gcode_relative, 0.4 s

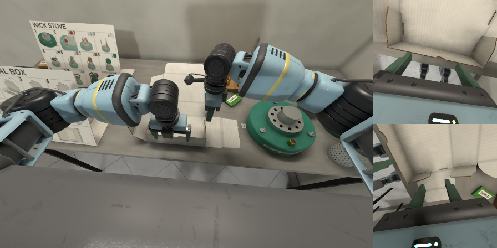R 502 -55 120, -5 0 -100, 100 -1 -5, 49. L 402 79 86, 1 0 -100, 0 -100 0, 109. Base. Head 5 58. Camera 182 6 533, 53 4 -85, 8 -100 0

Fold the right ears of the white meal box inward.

T1 G91 G1 X57.5 Y-1.0 Z3.2 A-0.2 B1.5 C-0.1 S79.9
T2 G91 G1 X0.0 Y0.0 Z0.0 A0.0 B0.0 C0.0 S109.8
